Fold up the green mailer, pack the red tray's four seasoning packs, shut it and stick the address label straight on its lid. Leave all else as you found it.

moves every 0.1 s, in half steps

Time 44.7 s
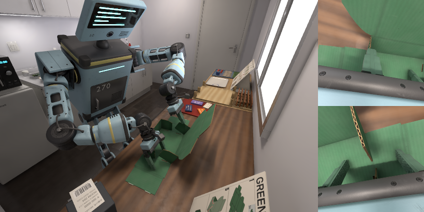C530 R500643374536591481454500411110e408593361 L535623422545586475453499412000e532537499

Le504524499
hold
hold
L497540507504494502500
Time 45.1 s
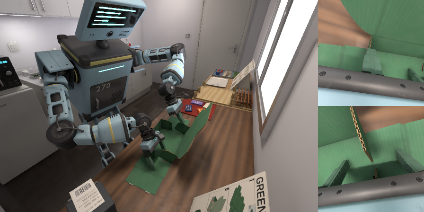C530 R500643374536591481454500411110e408593361 L534623422546586476454499411000e532538499

L486546512504490502500
L481552515
L489552512502496503500
L503544508
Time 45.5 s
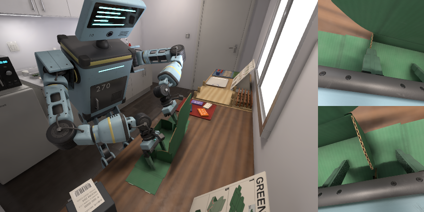C530 R500643374535591481453500412110e408593361 L528627425545586478458499409000e532541497

hold
hold
L519528496
R497526495497500502460
R502512496495498496460 L524524496502500499500
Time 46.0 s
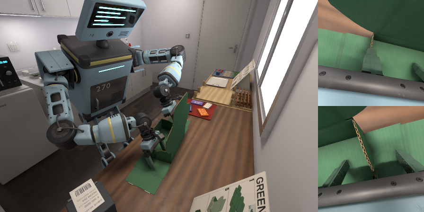C530 R500643374536591481453500412103e408593361 L528627425545587478457499409000e532541497

R508498497496494491460 L527522494
R508496497497496492460 Le499504496
R503498498498498497460
R502502499499498498460
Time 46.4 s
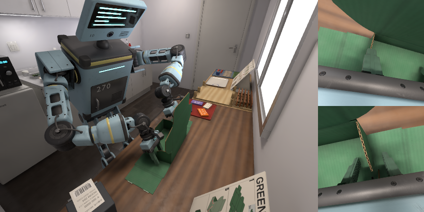C530 R501642374540590480455500411045e407593360 L530627424546586478457500410000e532540497

R503504498499500498460
R502504499500500500463
hold
hold
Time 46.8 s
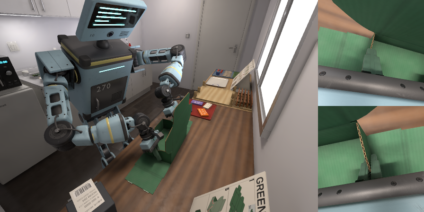C530 R501641373540589480455500411003e406593360 L530627424546586478457500410000e532540497

L507520500
hold
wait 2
R502508499500500500540
R502508499500500500540
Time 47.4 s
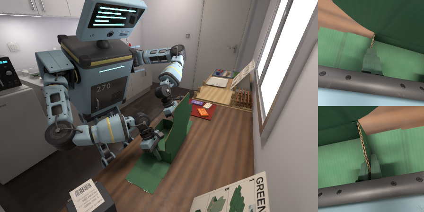C530 R501641374540589479455500411003e407593360 L530627424546586478457500410000e532540497

R502508499500500500540
R502508499502500499540
R502506499502500499540
R501506497500500500531
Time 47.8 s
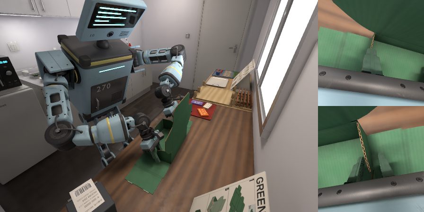C530 R501641374540590480455500411041e407593360 L530627424546586478457500410000e532540497

hold
R502506499
R504498499498502497540
R507482500497506492540
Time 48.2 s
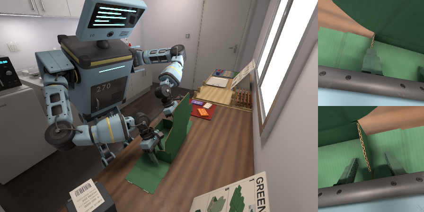C530 R501640374541589478454500411071e407593360 L530627424546586478457500410000e532540497

R495472506497508492540
R469476519498504497532
R452488528
R445498530e467504487
